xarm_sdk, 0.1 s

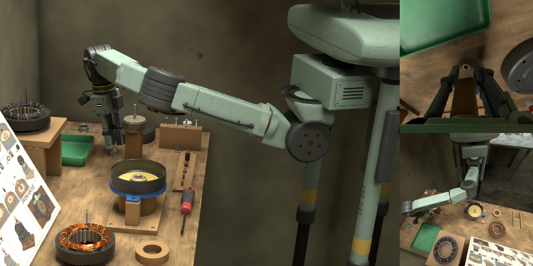R 605 -420 39, -14 11 -98, -62 -79 0, 28. Base. Camera 994 1333 768, -33 -87 -36, -94 33 6
arm.set_servo_cartesian([605.2, -420.5, 38.9, -180.0, 10.0, -38.1])
arm.set_gripper_position(202)
base.move(0.0, 0.0, 0.0)

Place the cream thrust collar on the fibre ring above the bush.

arm.set_servo_cartesian([604.4, -418.6, 25.9, -179.9, 10.0, -37.8])
base.move(0.1, -0.1, 0.0)
